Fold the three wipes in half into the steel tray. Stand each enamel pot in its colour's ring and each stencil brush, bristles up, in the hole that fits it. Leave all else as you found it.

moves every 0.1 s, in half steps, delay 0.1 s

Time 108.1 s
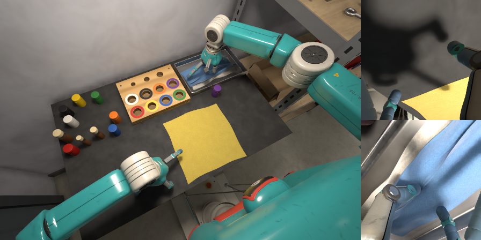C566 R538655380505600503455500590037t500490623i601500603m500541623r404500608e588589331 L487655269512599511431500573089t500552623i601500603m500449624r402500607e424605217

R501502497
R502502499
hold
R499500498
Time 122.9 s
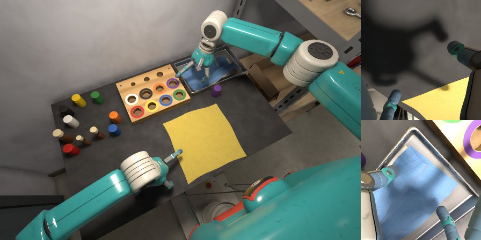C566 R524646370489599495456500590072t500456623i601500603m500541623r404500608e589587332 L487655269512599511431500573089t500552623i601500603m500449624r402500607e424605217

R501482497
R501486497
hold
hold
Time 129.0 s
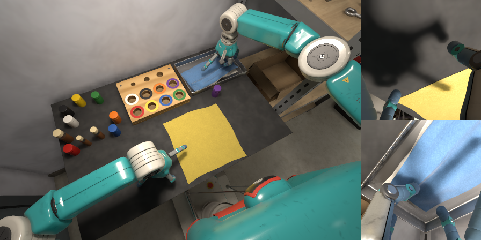C566 R555649387512599505456501590039t500488623i601500603m500541623r439500623e592581327 L489655274513599510437500578089t500552623i601500603m500449624r402500607e423605228

R515530507
R510528503
R504518500
hold
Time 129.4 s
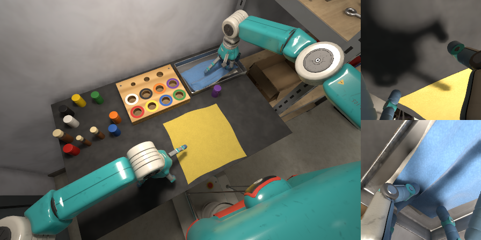C566 R558655388512599505456501590039t500488623i601500603m500541623r439500623e592585328 L489655274513599510437500578089t500552623i601500603m500449624r402500607e423605228

R501500497
hold
hold
hold
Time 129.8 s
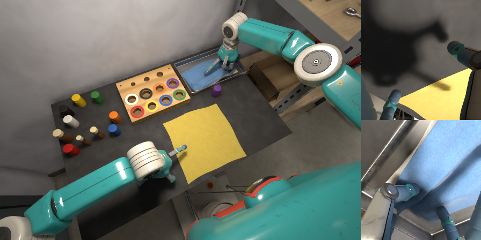C566 R558656388512599505456501590039t500488623i601500603m500541623r439500623e592585328 L489655274513599510437500578089t500552623i601500603m500449624r402500607e423605228

hold
hold
R502500499
R502502499
hold
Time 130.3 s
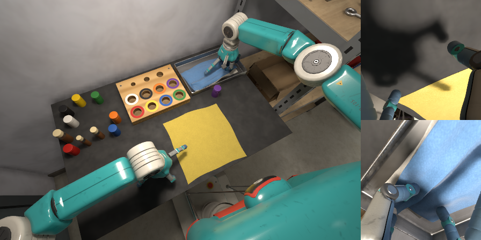C566 R558656388512599505456501590039t500488623i601500603m500541623r439500623e592586328 L489655274513599510437500578089t500552623i601500603m500449624r402500607e423605228

R499502498
hold
R502502499
R502500499
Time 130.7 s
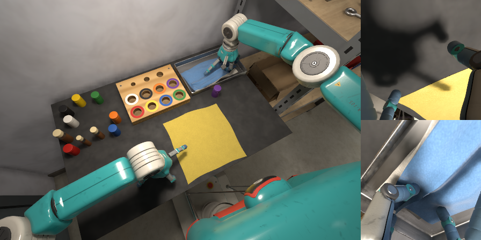C566 R558657388512599505456501590039t500489623i601500603m500541623r439500623e592587327 L489655274513599510437500578089t500552623i601500603m500449624r402500607e423605228

R501500497
R501500497
R502502499
R502502499
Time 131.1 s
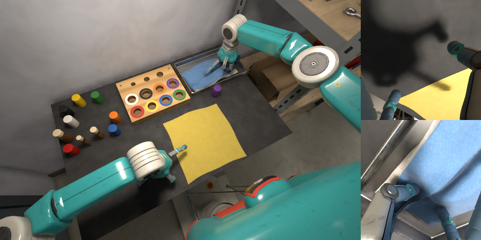C566 R558658388512599505456501590039t500489623i601500603m500541623r439500623e592587327 L489655274513599510437500578089t500552623i601500603m500449624r402500607e423605228

R502502499
hold
hold
hold
hold
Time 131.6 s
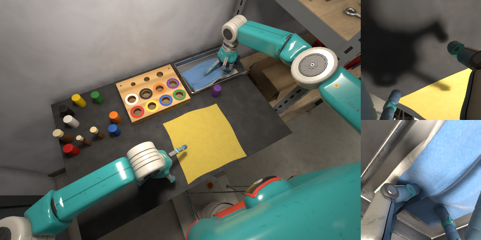C566 R558658388512599505456500590039t500489623i601500603m500541623r439500623e592588327 L489655274513599510437500578089t500552623i601500603m500449624r402500607e423605228

Rt500495500
R501502497t500496499
Rt500495500
Rt500493501
Rt500492502
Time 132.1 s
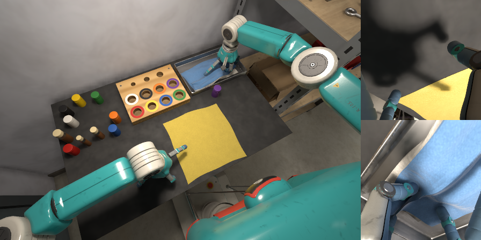C566 R558658388512599505456500590043t500484622i601500603m500541623r439500623e592588327 L489655274513599510437500578089t500552623i601500603m500449624r402500607e423605228

Rt500492501
Rt500491501
Rt500491501
Rt500490502
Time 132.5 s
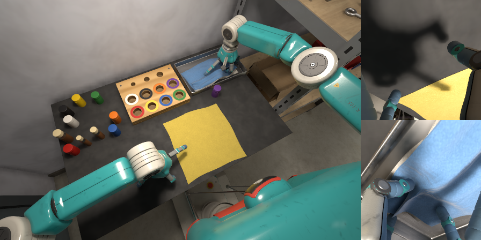C566 R558658388512599505456500590051t500476623i601500603m500540623r439500623e592588327 L489655274513599510437500578089t500552623i601500603m500449624r402500607e423605228

Rt500490502
Rt500490501
Rt500490501
Rt500490501
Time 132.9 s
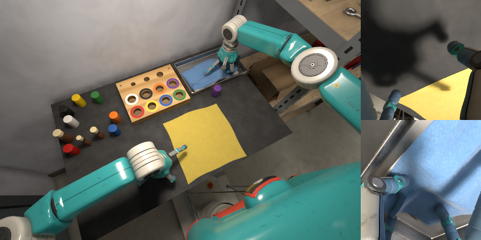C566 R558658388512599505456500590057t500470624i601500603m500540623r439500623e592588327 L489655274513599510437500578089t500552623i601500603m500449624r402500607e423605228

Rt500489501
Rt500490500
Rt500490500
Rt500490500
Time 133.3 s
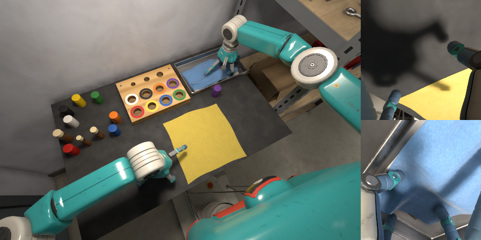C566 R558658388512599505456501590066t500459624i601500603m500539623r439500623e591588327 L489655274513599510437500578089t500552623i601500603m500449624r402500607e423605228

Rt500491499
R502500499
hold
Rt500499500
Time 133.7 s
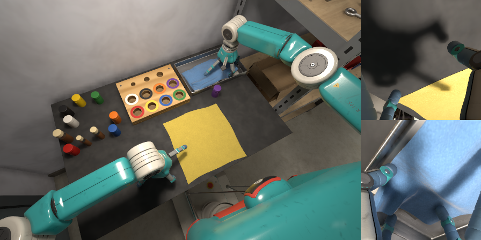C566 R558658388512599505456500590075t500451623i601500603m500539623r439500623e592588327 L489655274513599510437500578089t500552623i601500603m500449624r402500607e423605228

hold
R500494500500500500500
R500486500
R500474500
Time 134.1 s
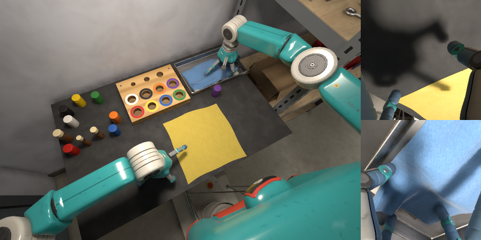C566 R558658389512599505456500590076t500451623i601500603m500540623r439500623e592587327 L489655274513599510437500578089t500552623i601500603m500449624r402500607e423605228

R498460501
R495452498
R492458496
hold
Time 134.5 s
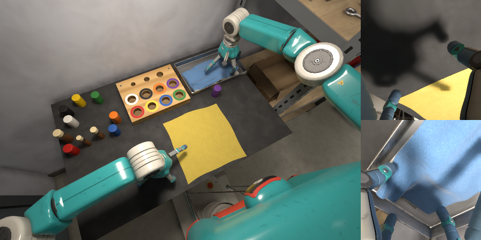C566 R557650389512599505456500590077t500451623i601500603m500541623r439500623e592582327 L489655274513599510437500578089t500552623i601500603m500449624r402500607e423605228

hold
hold
R493490494
R485482489
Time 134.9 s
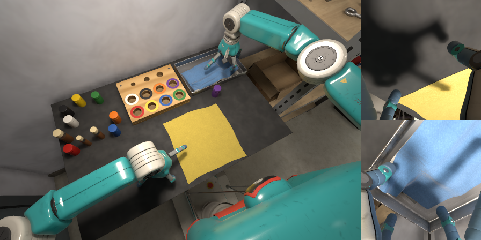C566 R557649389512599505456501590077t500451623i601500603m500541623r439500623e591582327 L489655274513599510437500578089t500552623i601500603m500449624r402500607e423605228

R476476481
R469472475
R461466470
R457464465
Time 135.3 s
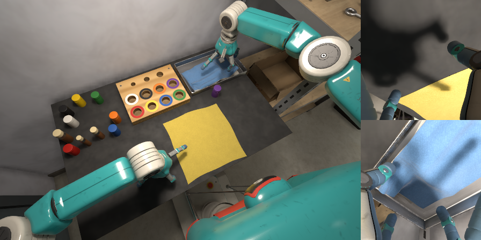C566 R551644385512599505456500590077t500451623i601500603m500541623r439500623e589577326 L489655274513599510437500578089t500552623i601500603m500449624r402500607e423605228

R456468461
R457472460
R459480460
R459486458
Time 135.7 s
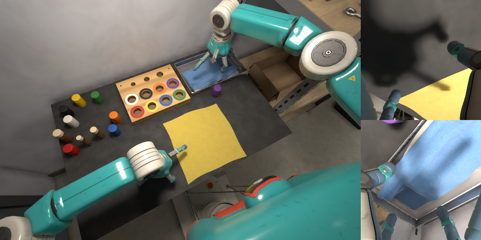C566 R541638377512599505456500590077t500451623i601500603m500541623r439500623e585573323 L489655274513599510437500578089t500552623i601500603m500449624r402500607e423605228

R462488455e484480487
R465490451e486474486
R468490448
R470492443
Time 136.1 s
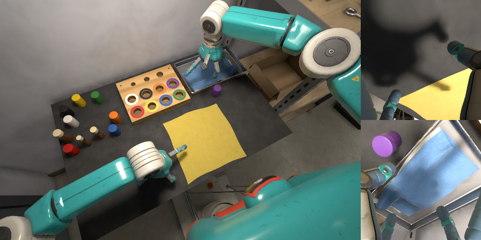C566 R531636365512599505456500590077t500451623i601500603m500541623r439500623e582568320 L489655274513599510437501578089t500552623i601500603m500449624r402500607e423606228

R472492438
R474492437
R478494442
R481496449
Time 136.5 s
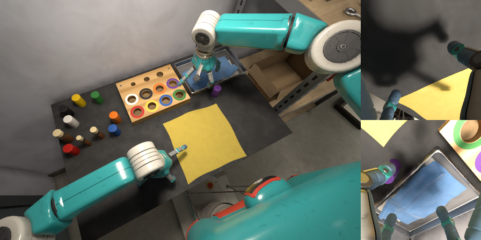C566 R526635354512599506456500590077t500451623i601500603m500541623r439500623e581562318 L489655274513599510437500578089t500552623i601500603m500449624r402500607e423605228

R487496460
R491498471e494486489
R496498484
hold
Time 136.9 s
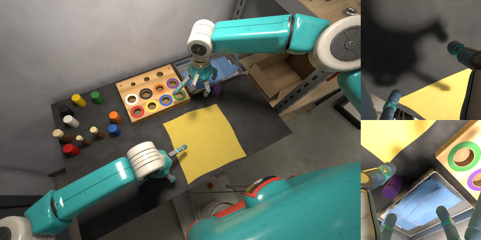C566 R523635346512599506456500590077t500451623i601500603m500541623r439500623e580559316 L489655274513599510437500578089t500552623i601500603m500449624r402500607e423605228

hold
hold
R502496499
hold
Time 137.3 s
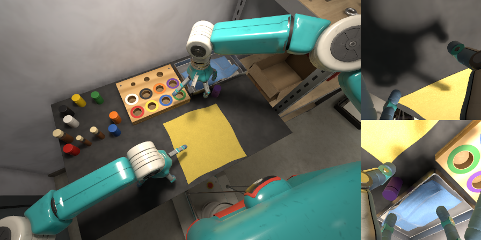C566 R523635346512599505456500590077t500451623i601500603m500541623r439500623e580559316 L489655274513599510437500578089t500552623i601500603m500449624r402500607e423605228

Re493494494
Re487488488
hold
hold
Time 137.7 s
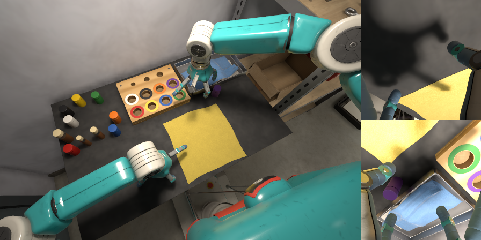C566 R523635346512599505456500590077t500451623i601500603m500541623r439500623e579557315 L489655274513599510437500578089t500552623i601500603m500449624r402500607e423605228

hold
hold
hold
Rt500498500m500508500r500500501
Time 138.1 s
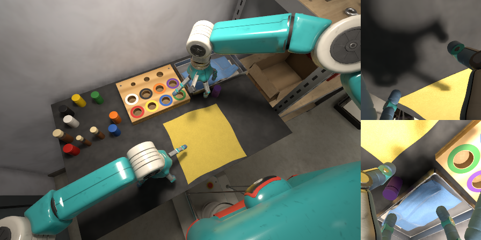C566 R523635346512599505456500590077t500451623i601500603m500541623r439500623e579557315 L489655274513599510437501578089t500552623i601500603m500449624r402500607e423605228

Rr492500498
Rm500507500
Rm500505499r492500498
Rr492500497
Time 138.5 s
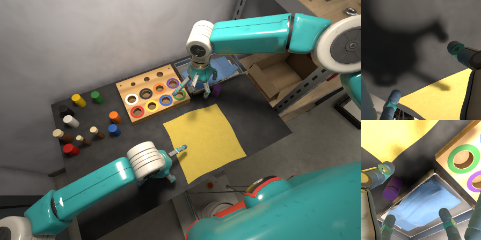C566 R523635346512599505456500590086t500449623i601500603m500548624r433500622e579557315 L489655274513599510437500578089t500552623i601500603m500449624r402500607e423605228

Rr492500497
Rr492500497
Rm500501500r492500497
Rr493500496
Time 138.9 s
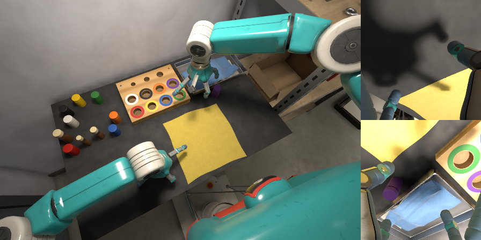C566 R523635346512599505456500590088t500449623i601500603m500551623r424500619e579557315 L489655274513599510437500578089t500552623i601500603m500449624r402500607e423605228

Rr493500496
Rr493500496
hold
R501498497r496500498
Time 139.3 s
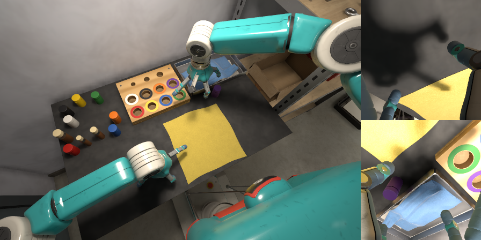C566 R523635346512599505456500590089t500449623i601500603m500551623r416500615e579557315 L489655274513599510437500578089t500552623i601500603m500449624r402500607e423605228

R504498488498498501500r497500498
R506498476499498503500r497500499
R509498462498496505500r497500499
R514500452495494508500
